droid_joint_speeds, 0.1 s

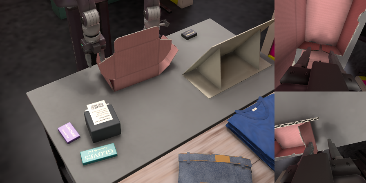R joints -5 32 34 95 -1 19 4, 426 -159 142, 0 -1 -100, 3 -100 1, 50. L joints -10 41 36 89 0 14 -78, 422 124 84, 0 0 -100, -100 -3 0, 62. Torso joints 798. Base. Camera 1474 -463 1029, -64 31 -71, 45 90 -1

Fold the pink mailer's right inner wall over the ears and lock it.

[-0.29, 0.06, -0.01, -0.06, 0.00, 0.00, 0.29, 0.47, 0.00, 0.00, 0.00, 0.00, 0.00, 0.00, -0.01, 0.33, 0.000, 0.000, 0.000, 0.00]
